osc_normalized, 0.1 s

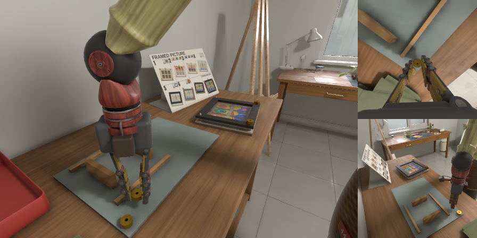R 660 80 900, 0 0 -100, -92 -38 0, 23. Base. Camera 490 336 1218, 24 -86 -44, -97 -26 -1

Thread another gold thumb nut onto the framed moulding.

[-0.010, -0.063, 0.087, 0.000, 0.000, 0.000, 0.72, 0.000, 0.000, 0.000]
